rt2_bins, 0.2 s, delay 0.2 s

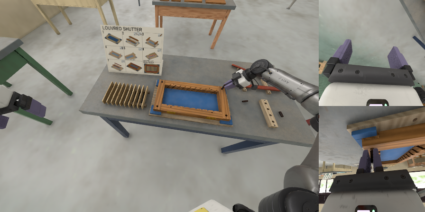R 487 -589 67, 25 43 -87, -87 50 0, 11. L 501 323 290, 0 0 -100, 0 -100 0, 94. Base. Head -21 60. Camera 222 -24 587, 47 -18 -87, -36 -93 0

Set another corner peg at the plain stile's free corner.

0 128 128 126 128 128 128 236 128 128 128 128 128 128 0 128 128 128 128 128
